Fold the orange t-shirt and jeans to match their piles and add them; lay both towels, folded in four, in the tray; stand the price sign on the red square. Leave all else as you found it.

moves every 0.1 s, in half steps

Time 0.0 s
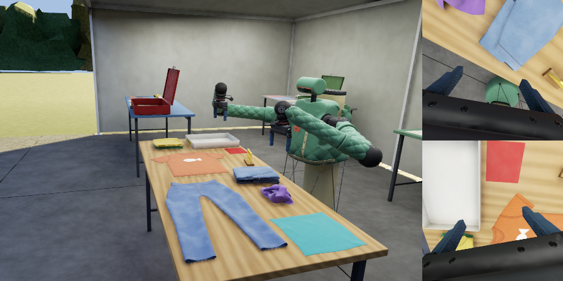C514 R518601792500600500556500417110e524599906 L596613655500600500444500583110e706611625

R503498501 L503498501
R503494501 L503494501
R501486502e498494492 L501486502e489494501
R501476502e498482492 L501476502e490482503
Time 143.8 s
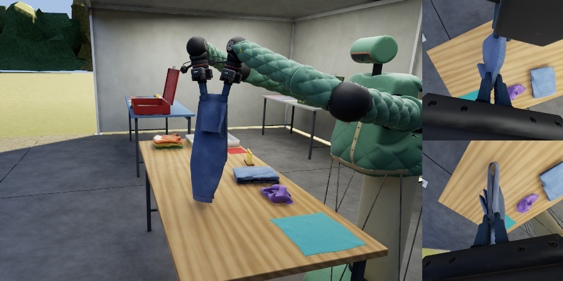C514 R494540571517598488531507595009e544510689 L513540565478597501532506595008e603523473

R466490505497528502500 L459490489495528503500e484502521
R468492504497528502500 L458490487495528503500e486502520
R470492503497528502500 L460492486497528502500e482508521
R470494503497528502500 L461494488497528502500e482510521
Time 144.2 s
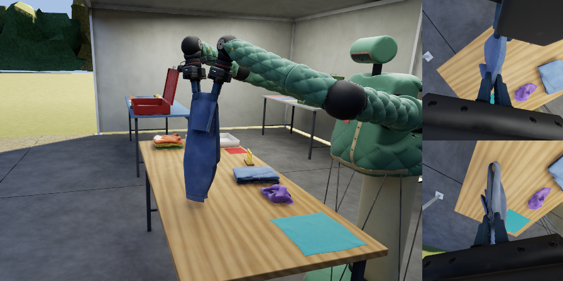C514 R486539572513597481551510586009e544509690 L503538562477597502551510585008e601522476

R470494501495528503500 L462496489496528505500
R471496502496530505500 L459496489497528506500
R471494502498530504500 L459496489498528505500
R472494500498528504500 L461496488498528504500
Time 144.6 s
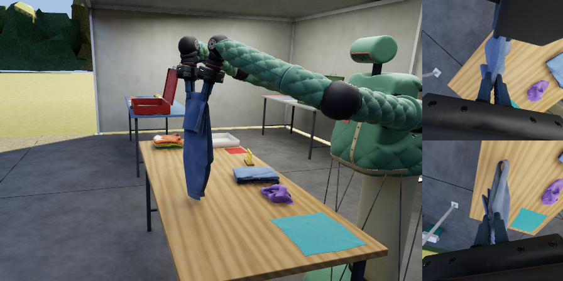C514 R478538573505597476570514570009e544509691 L492538559475597506569514571008e599523479

R474496499498528504500 L459496489497528506500
R475496500498528505500 L459496489497526506500
R475496500498528505500 L459496489498526505500
R474494499496528505500 L460496490498528505500
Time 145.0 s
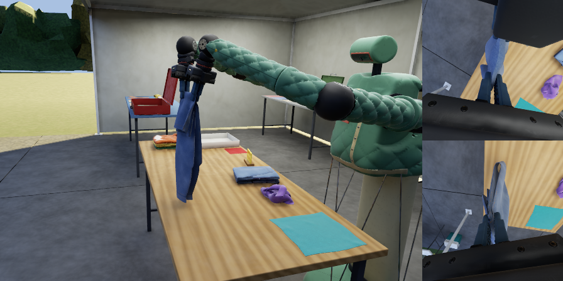C514 R471538573496597474582517554009e545507691 L482538557474596509582517554008e596524483

R473494497496528505500 L457496490498528505500e477506536
R473494497498528505500 L456494488497528506500
R474496499498528505500 L456494488497528506500
R476496498498528504500 L457496490498528505500
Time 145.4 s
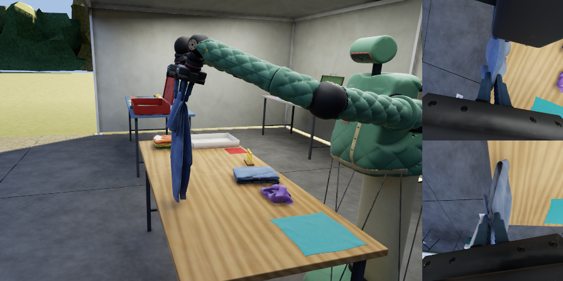C514 R464538573488596474591521536009e545506689 L471538555473595513591521535008e593524488

R475494496498528504500 L456496488498528505500
R476494495498528505500 L457496490496526505500
R481496495498524505500 L463496491498524504500
R486496496498520504500 L471496493498520505500
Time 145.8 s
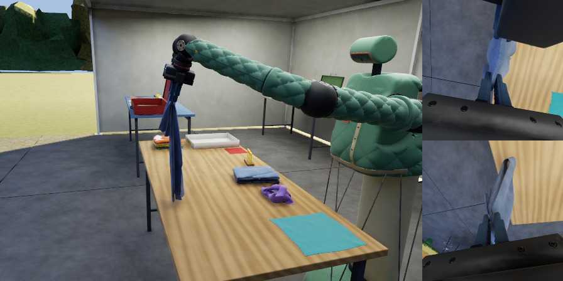C514 R459538572481595476595524518009e545505687 L462538553473595517595524518008e588524496

R491494496498514504500 L482496492498514505500
R495494496499510503500 L491496496499508503500
hold
L503496498
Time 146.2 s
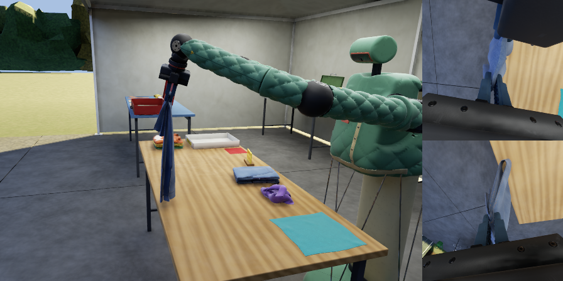C514 R456538571477594477596526509009e545504686 L458538552473594518596526509008e587524499

hold
hold
hold
hold
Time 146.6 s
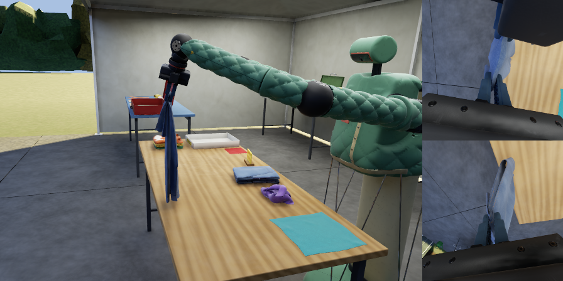C514 R456538571477594477596526509009e545504686 L458538552473594518596526510008e587524499

R505494497 L506496494
L508496493
hold
hold
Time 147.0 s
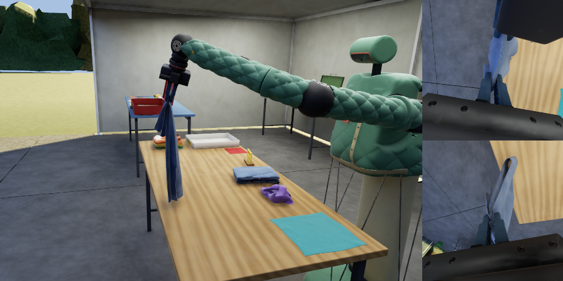C514 R456538571477594477596526509009e545504686 L458538551473594519596526510008e588525498

R504496500
hold
hold
hold
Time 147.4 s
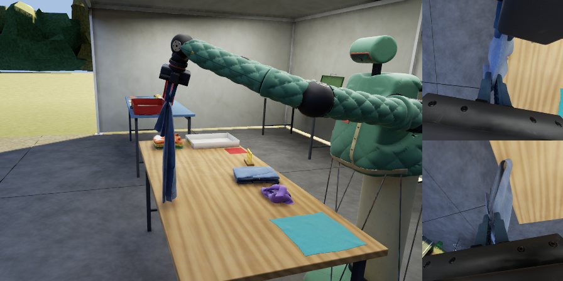C514 R456538571477594477596526509009e545504686 L458538551473594518596526510008e588525498

hold
hold
hold
hold
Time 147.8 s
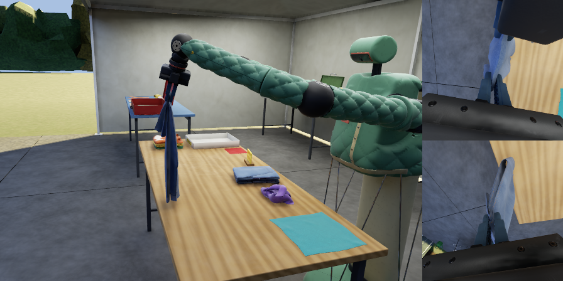C514 R457538571477594477596526509009e545504686 L458538551473594518596526510008e588525498

hold
hold
hold
hold
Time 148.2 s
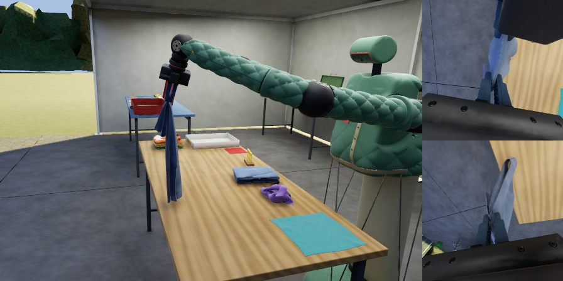C514 R456538571477594477596526509009e545504686 L458538551473594518596526510008e588525498

hold
hold
hold
hold
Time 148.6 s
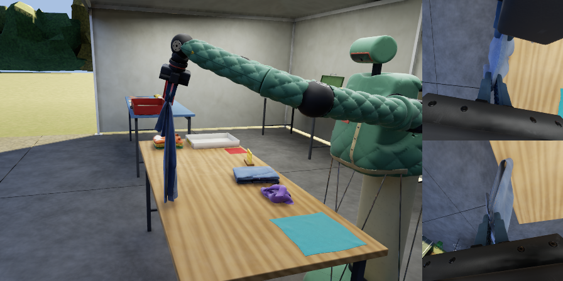C514 R456538571477594477596526509009e545504686 L458538551473594518596526510008e588525498

hold
hold
hold
hold
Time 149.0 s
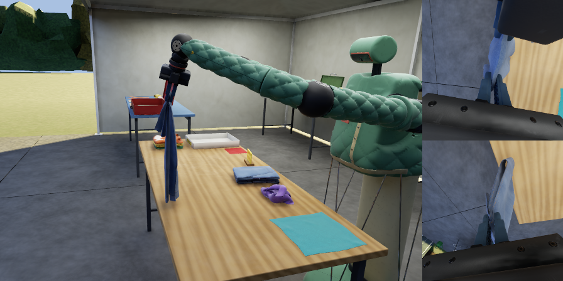C514 R456538571477594477596526509009e545504686 L458538551473594518596526510008e588525498

hold
hold
hold
hold
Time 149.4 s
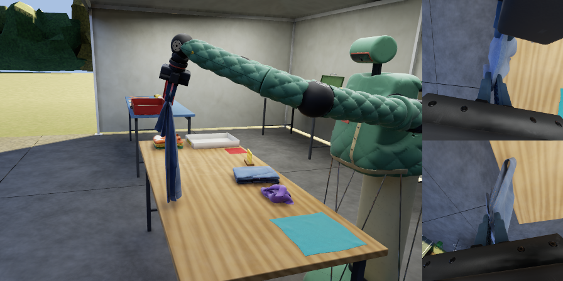C514 R456538571477594477596526509009e545504686 L458538551473594518596526510008e588525498

hold
hold
hold
hold
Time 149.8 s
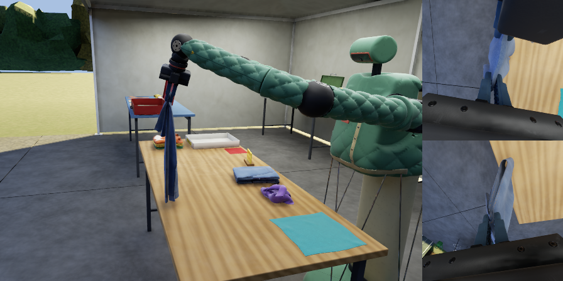C514 R456538571477594477596526509009e545504686 L458538551473594518596526510008e588525498

hold
hold
hold
hold
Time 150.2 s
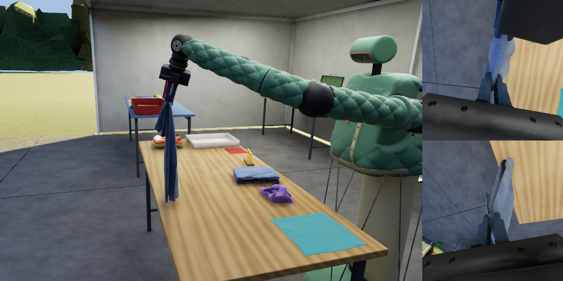C514 R456538571477594477596526509009e545504686 L458538551473594518596526510008e588525498

hold
hold
B499499500
B495493500
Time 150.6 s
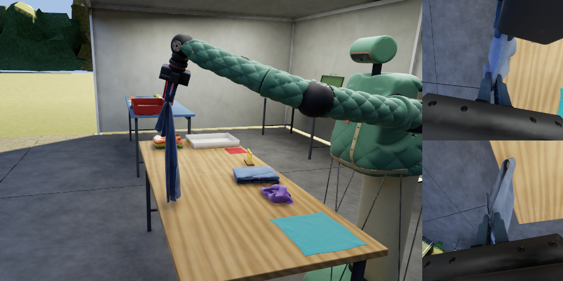C514 R457538571477594477596526509009e545504686 L458539551473594519596526510008e588525498

L506494499 B489484501
B482475502
L507490512 B477467501
B472460500
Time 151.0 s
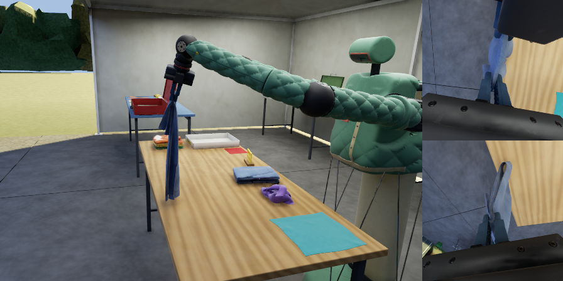C514 R461539581477595477596526510009e549504699 L463539561473594519596526510008e592524510

B468456501
B465451502
B463448501
B462446501
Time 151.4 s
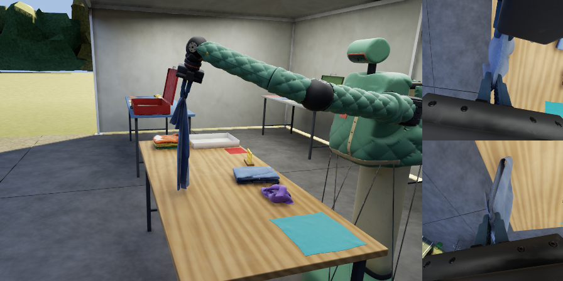C514 R469538606477594477596526510009e557504722 L471538586473594518596526510008e601525534

B463446502
B464448502
B466451501
B469456501
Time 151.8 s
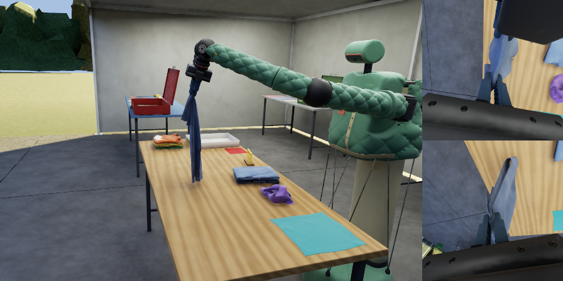C514 R478538632477594476596526511009e565504747 L480538612473594518596526511008e610525560

B474464501
B479471500
B485478500
B492488501
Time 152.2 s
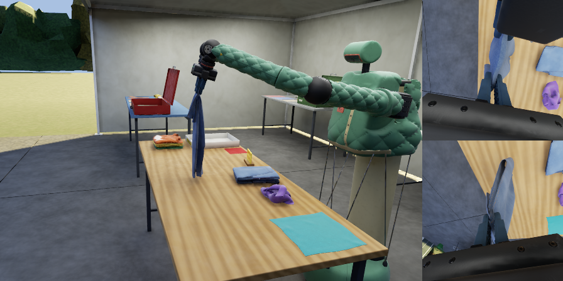C514 R483538646477594476596526511009e569504761 L485538626472594518596526511008e615525575

hold
hold
hold
hold
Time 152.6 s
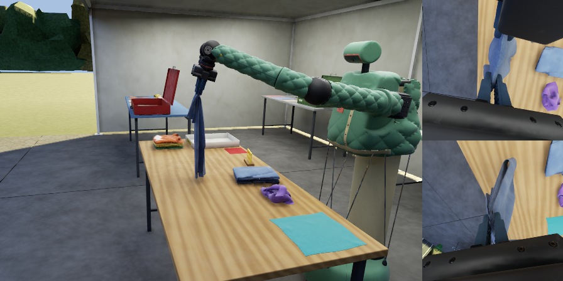C514 R483539646477595477596526511009e570504762 L485539626473594518596526511008e615525576

hold
hold
hold
hold
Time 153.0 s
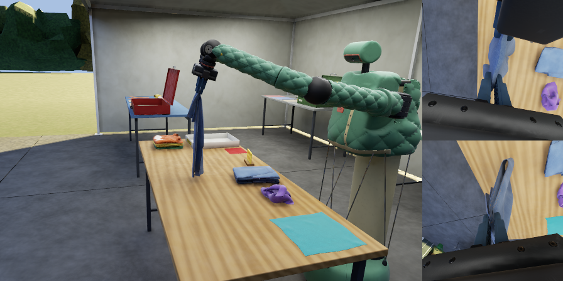C514 R483538648477594476596526511009e570504763 L485538628472594518596526511008e615524576

hold
hold
L506496499
R505494502
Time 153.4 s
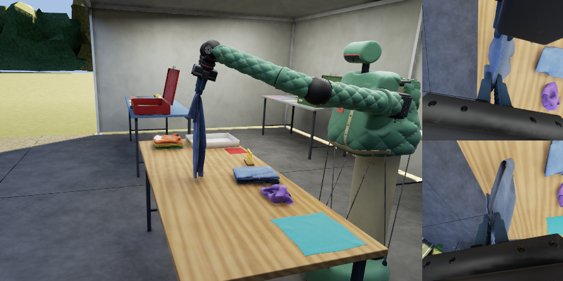C514 R483539647477594477596526511009e570504763 L485539627472594518596526511008e615525576

hold
hold
hold
hold
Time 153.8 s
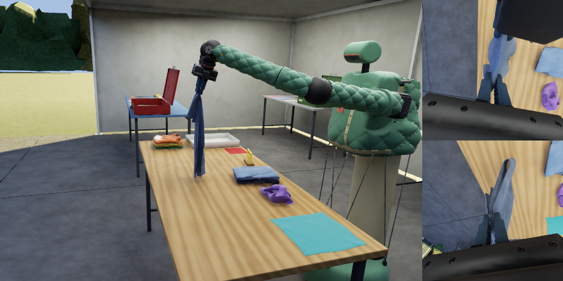C514 R483538647477594476596526511009e570504763 L485538627472594518596526511008e615525576

hold
hold
hold
hold
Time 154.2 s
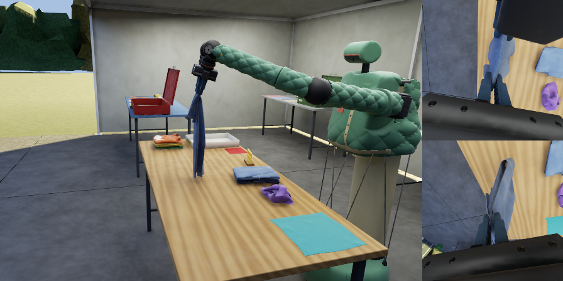C514 R483538647477594476596526511009e570504763 L485538627472594518596526511008e615525576

hold
hold
hold
hold
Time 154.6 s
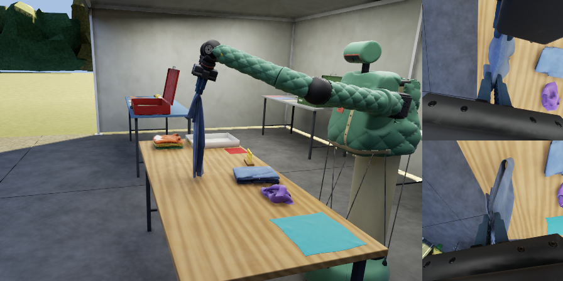C514 R483538647477594476596526511009e570504763 L485538627472594518596526511008e615525576

hold
hold
hold
hold
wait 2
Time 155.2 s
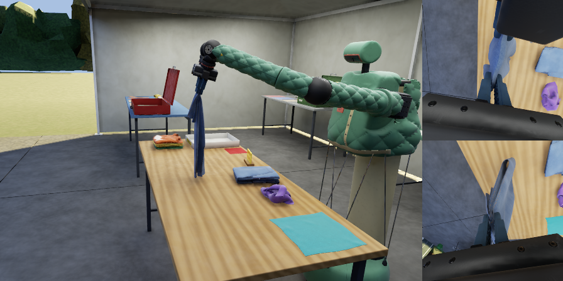C514 R483538647477594476596526511009e570504763 L485538627472594518596526511008e615525576

R484496500499502503500 L484496500499500503500
R460496502500502504500 L462496501500502504500
R443500505499500507500 L444500502499502507500
R436502504499502510500 L435504502499500510500
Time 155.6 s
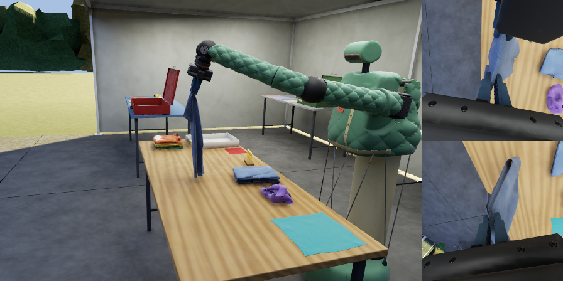C514 R475539647475594476595528511009e569505759 L477539627470594519595528510008e611524584

R441502506499502510500 L443504505497500511500
R456502504499502510500 L460504502497502511500
R473504501500502512500 L477504499497502511500
R491510500500502512500 L492510498499500510500
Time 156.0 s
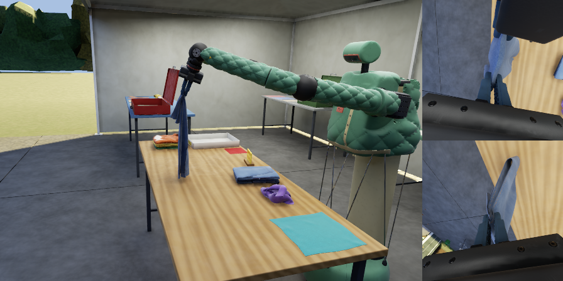C514 R464541648468592476593535510009e568507755 L466541628464592517593535509008e608523595

R504526500 L506528499499500507500
R514542501 L516544500e496532498
R523546501 L524548498e499534487
R529536502 L530536499
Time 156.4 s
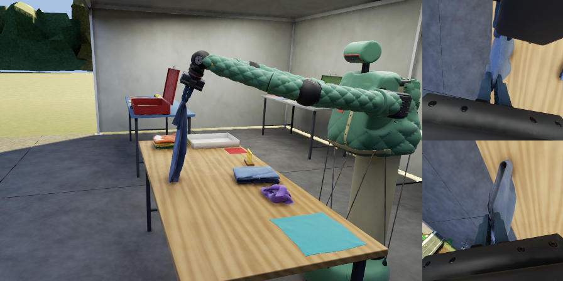C514 R466550649466591476592537509009e567511760 L468550629461591517592537509008e610529587

R539528503 L538528502
R548522503 L548524503
R553518504 L555520503
R558516504 L557518503
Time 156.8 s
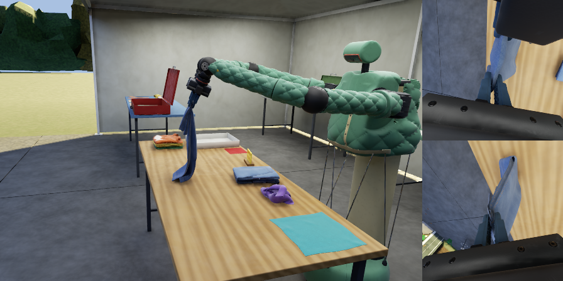C514 R475556650465591476592538509009e568512767 L477556630461591517592538509008e614535575

R560518505 L561520502
R559518503 L561520502e517524465
R558518504 L559520503
R555518503 L557520503
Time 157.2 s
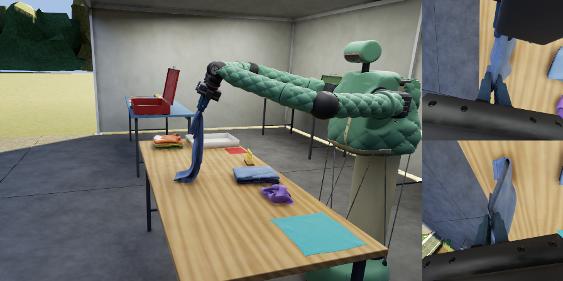C514 R487561651465591476592538509009e569512775 L489561631461591517592538509008e620539564

R553522504e500512509 L555524503
R553524504 L552526503501502502500
R550524504499500503500 L552526503
R549524502 L551526501e515524478
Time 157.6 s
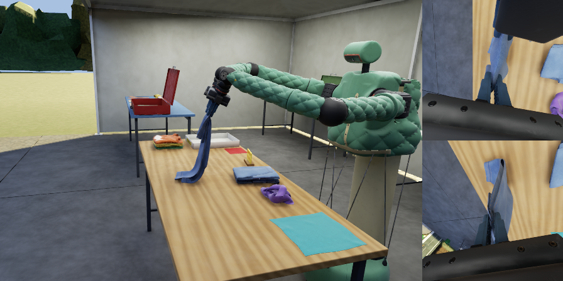C514 R498567652464590476592539509009e570513781 L500567632460590517592539509008e626544555

R550526504 L549526502500500500500e515520478
R549526505 L549526502499500503500
R547528506 L549528502
R548528503499500503500 L549530502
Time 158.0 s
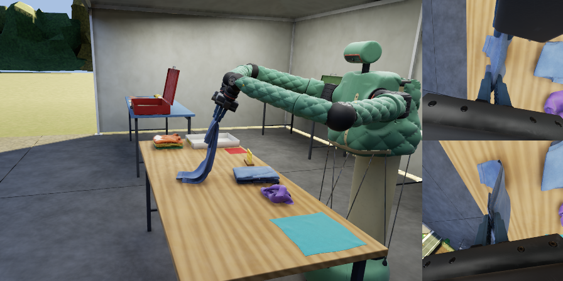C514 R508574653464590475592539509009e571514786 L510574633459590517591540509008e631547548

R548528503e497510499 L549530502
R549528505e496512498 L549530502501500502500
R549526505501500502500 L549530502
R548528503 L549530502499500503500
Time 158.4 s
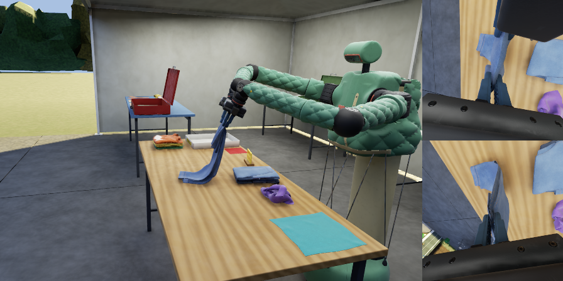C514 R516580654463590475591540509009e572515789 L518580633459589517591540509008e637552542

R546528504499502503500 L548530503
R546530504 L546530504499502503500
R543528503499500503500e487572505 L543528503
R538524502e482624508 L539524501501500502500
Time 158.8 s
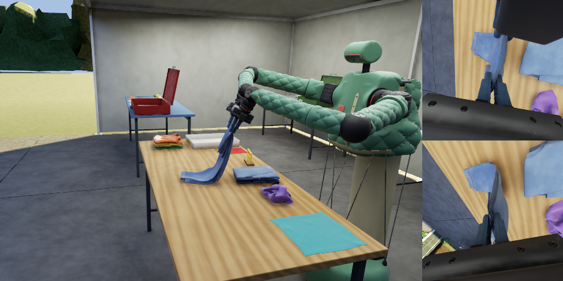C514 R527588654461589475590542509008e571522792 L529588634457589517590542509008e642556538

R534524504499500503500e485642506 L537524504501500502500
R537528504e491638505 L540528505499500503500
R544530505499500503500e499636498 L546530504e517516486
R546530504500500504500e504628495 L548530503499502503500e516522488
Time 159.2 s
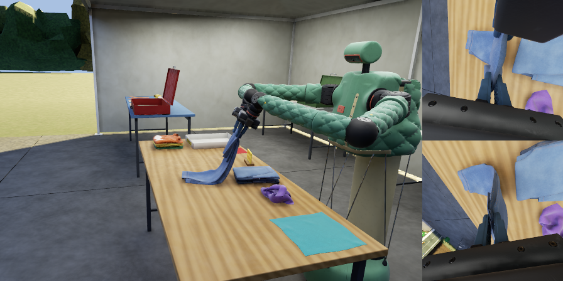C514 R535594655461588475590543509008e570551795 L537595635456588516590544509008e647559534

R544528505e507612492 L545526502e517524490
R539528503499502503500e509592492 L539526501501500502500e514522492
R531522503499502503500e509574492 L533522502
R523516503e508554493 L524516502499500503500
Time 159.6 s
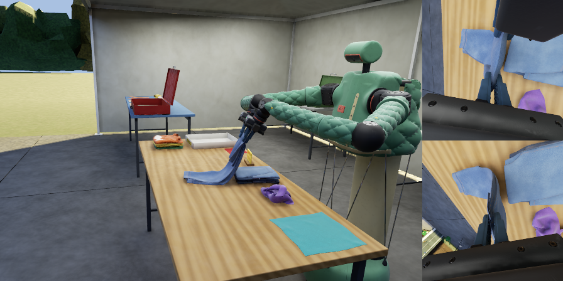C514 R543601656459588475589545508008e572571794 L546601636454587517589545509008e651563530

R517510502e505536493 L516510500
R510502501501500502500
hold
hold
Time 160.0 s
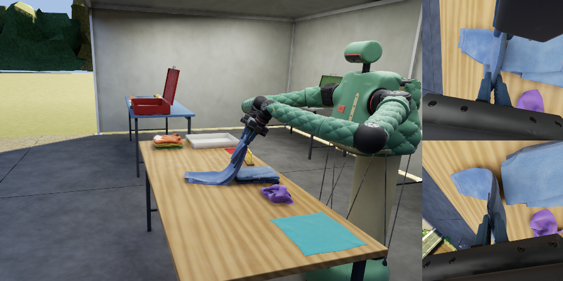C514 R545602657458587475589545509008e573575794 L547603636454587516589545509008e652564530

hold
hold
hold
hold
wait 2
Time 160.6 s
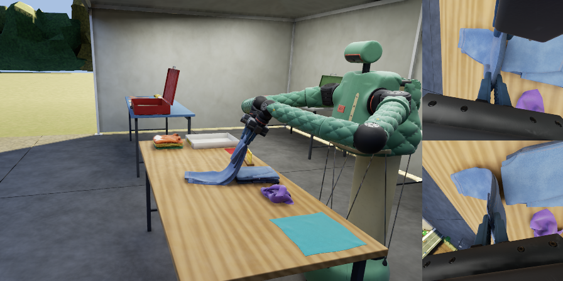C514 R545602656458587475589545509008e572575794 L547603636454587516589545509008e652564530

R507500501e502516495 L507502501
R514508501499500503500e506532494 L514508501
R522514502e509544495 L522514502499500503500
R529520502499500503500e512552493 L529518502
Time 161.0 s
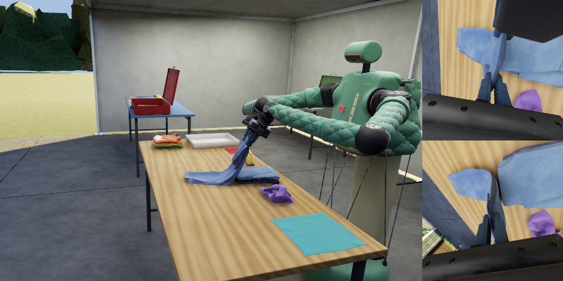C514 R549605657457587475588546509008e574580794 L551606637453587516588546509008e654565529

R529520502e514556492 L531522501499500503500
R530522504500500504500e515554494 L529522502500500504500
R530522504e516552496 L529522502
R530524504499502503500e518552495 L529522502
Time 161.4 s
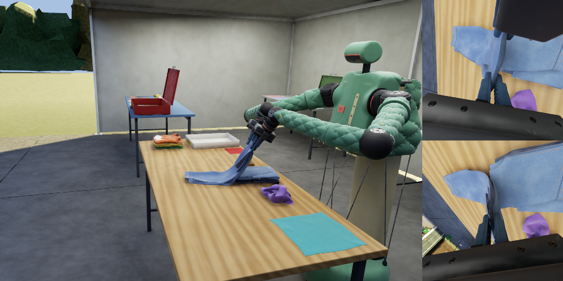C514 R554610657456586475588548509008e577591793 L556610637451586516587548509008e657569527

R530524504499502503500e518548495 L529522502499500503500
R530524504500500504500e518546495 L529524502
R529522502e519546496 L529524502499502503500
R529522502499500503500e519544496 L529524502500500504500
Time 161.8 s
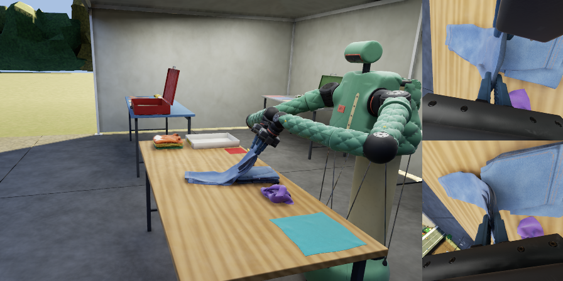C514 R561617658454585475587549509008e581601793 L563617638450585516586550508008e661572525

R530524504499500503500e520542498 L530522504500500504500
R528524505500500504500e520540498 L529522502
R527522503e520538498 L529522502499500503500
R528524505499502503500e521538497 L529524502
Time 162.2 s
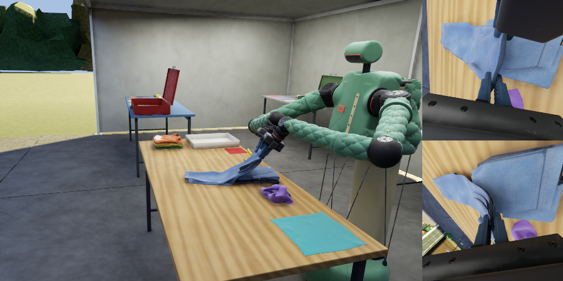C514 R567622658452584475586551509008e585610793 L569622638448584516585551509008e664576524

R528524505500502504500e522538499 L529524502499500503500
R530522504498500505500e522538499 L530524504500500504500
R530522504e522534502 L530524504498500505500
R528524505499500503500e522534499 L530524504
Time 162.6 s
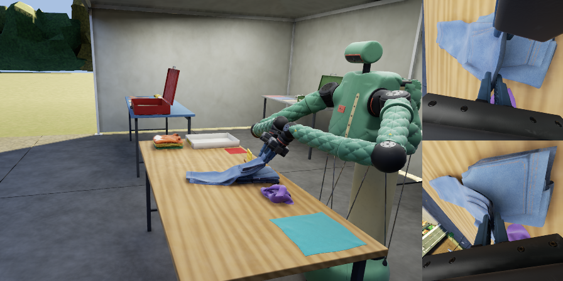C514 R573628659450583474584553508008e590618793 L575628639446582515584554508008e668580522

R527522503500500504500e522532499 L527522503499500503500
R529524502500500504500e523532501 L527524503499502503500
R527524503e522530502 L527524503500502504500
R525526504499500503500e523528503 L527526503500500504500
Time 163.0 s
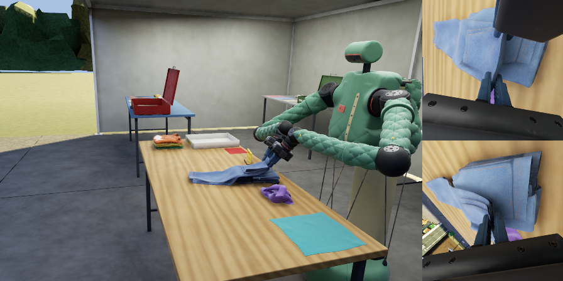C514 R578634659448582474583555508008e595624793 L580635639444581516583556508008e672583521

R525526504498500505500e524528505 L524526502
R525526504498500505500e523526503 L523526503499500503500
R521526504500500504500e520524503 L523526503498500505500
R518522504e520520503 L520522503
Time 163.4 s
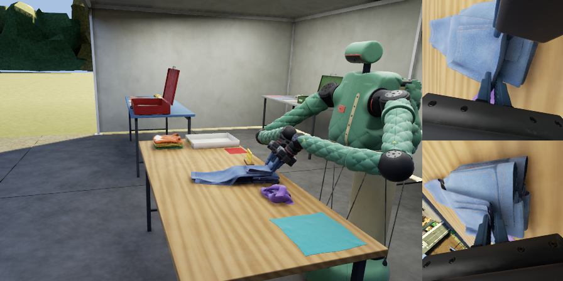C514 R583641660446580474581558508008e600630794 L585641640441580515581558508008e676588521

R515516503499500503500 L514514501499500503500
R511510503 L510510501
L505504502
hold
